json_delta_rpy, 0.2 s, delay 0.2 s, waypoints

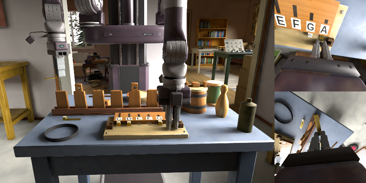R 254 -300 159, 1 0 -100, -82 -57 0, 11. L 498 91 30, 2 0 -100, 7 100 0, 11. Base. Camera 1037 -78 299, -96 11 -28, 11 99 -1

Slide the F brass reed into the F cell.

{"right": {"position": {"x": -0.7, "y": -0.6, "z": 0.1}, "rotation": {"roll": -0.2, "pitch": 0.0, "yaw": 0.4}, "grip": 0.00}, "left": {"position": {"x": -26.1, "y": 0.9, "z": 0.0}, "rotation": {"roll": -0.1, "pitch": 0.8, "yaw": -0.7}, "grip": 0.00}, "base": {"forward": -0.1, "left": -0.1, "turn_left": 0.0}}
